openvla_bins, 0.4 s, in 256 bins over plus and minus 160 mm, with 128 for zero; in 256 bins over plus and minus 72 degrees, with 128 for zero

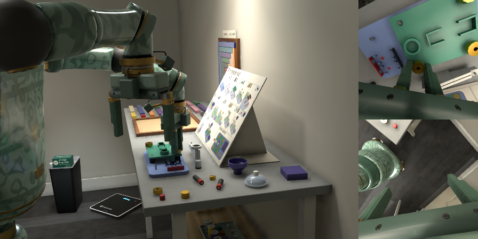R -74 26 788, 5 97 22, 89 6 -46, 110. L -7 91 1222, 5 97 22, 42 -23 88, 23. Base. Camera 414, -5 -97 -22

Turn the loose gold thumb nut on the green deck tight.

128 128 128 128 128 128 255 129 128 128 128 128 127 88 128 128 128
